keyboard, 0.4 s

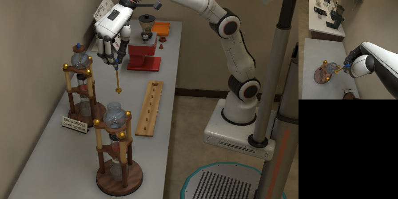R -122 668 1157, 0 100 2, -74 1 -67, 3, tips 22 55 176, 33 81 178, 9 78 177, -14 60 80, -31 60 72. Base. Camera 1244, 0 59 81, 100 1 0

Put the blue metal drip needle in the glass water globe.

> a16 f12 s35 q1 x3
